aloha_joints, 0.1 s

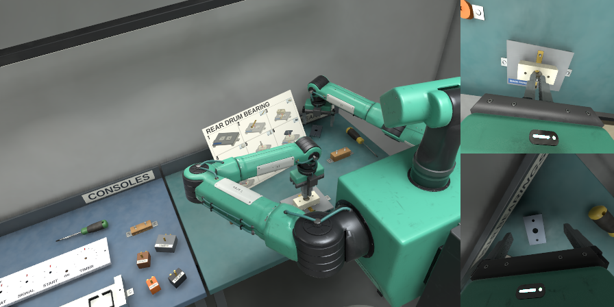R joints 67 12 -48 42 -139 92 60, 815 -236 55, 9 -9 -99, -67 -74 1, 110. L joints 82 27 -98 116 -101 83 90, 450 47 77, -1 0 -100, 0 -100 0, 8. Torso joints 681. Base. Camera -304 523 1074, 73 -21 -66, -37 -92 -12
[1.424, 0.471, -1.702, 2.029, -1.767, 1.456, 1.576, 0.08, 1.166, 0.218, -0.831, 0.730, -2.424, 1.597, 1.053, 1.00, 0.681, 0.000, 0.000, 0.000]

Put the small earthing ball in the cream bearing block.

[1.417, 0.473, -1.707, 2.024, -1.776, 1.450, 1.572, 0.00, 1.166, 0.218, -0.831, 0.730, -2.424, 1.597, 1.053, 1.00, 0.681, 0.000, 0.000, 0.000]
